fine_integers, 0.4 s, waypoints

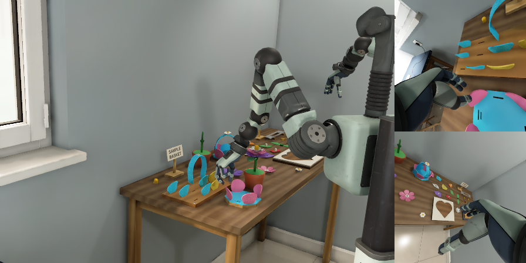R 535 -172 391, 0 0 -100, 100 0 0, 81, tips 13 -10 103, 18 89 104, 3 90 105, -11 90 102. L 379 351 91, 2 -16 -99, 2 -99 16, 19, tips 13 -24 105, 20 -55 106, 5 -55 105, -9 -33 53. Base. Camera -1032 910 653, 93 -29 -24, -28 -96 5
53451,-17208,39070,-22207,-22206,26,8060,1252,-1034,10329,1775,8898,10428,330,8962,10529,-1055,8989,10218,37894,35123,9138,29834,363,207,1910,1264,-2365,10466,1951,-5538,10560,521,-5533,10540,-850,-3340,5308,0,0,0

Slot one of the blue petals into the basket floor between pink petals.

53540,-17207,39024,-22207,-22207,17,8060,1251,-1032,10330,1776,8897,10428,329,8961,10529,-1056,8988,10219,39193,39452,9717,27893,10223,1040,1996,1269,-2321,10469,1950,-5566,10561,519,-5559,10539,-853,-3364,5556,-16,-6,2
